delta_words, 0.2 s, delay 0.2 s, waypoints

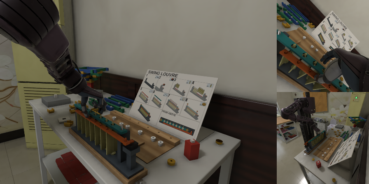R -163 227 598, 5 100 3, 75 -6 66, 42, tips 13 12 104, 20 66 106, 6 66 105, -8 34 55, -18 33 49. Base. Camera 1143, 1 23 97, 100 -2 0

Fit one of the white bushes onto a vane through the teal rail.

R up 10 tipleft 1 close 1t500500500i500500500m500501500r500500500l500500501 B500500500
